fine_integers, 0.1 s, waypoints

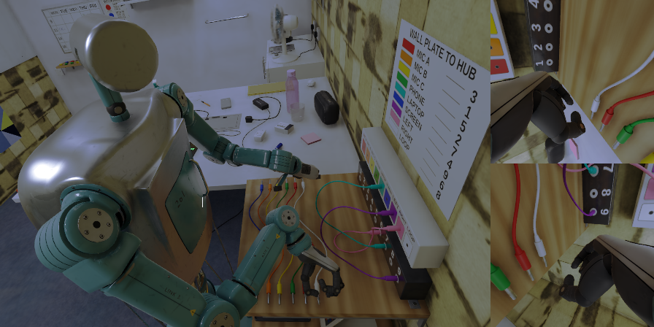R 451 -142 53, -8 -68 -73, 99 5 -15, 7, tips 18 31 106, 18 63 108, 6 43 74. L 447 335 51, -10 67 -73, -99 3 17, 8, tips 18 -30 107, 18 -63 108, 6 -44 74. Base. Camera 395 -504 778, -16 78 -60, 99 8 -15
45089,-14200,5308,17303,19207,-8313,744,1759,3075,10612,1771,6305,10790,614,4334,7398,44704,33483,5094,-17473,19254,8487,804,1779,-3045,10674,1779,-6324,10798,606,-4374,7417,0,0,0

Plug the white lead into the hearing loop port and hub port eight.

45028,-14199,3530,17748,19050,-8661,809,1749,3015,10692,1717,6354,10781,636,4289,7379,44691,33698,3501,-17771,19111,8657,829,1768,-2998,10742,1756,-6342,10739,569,-4365,7410,51,10,6
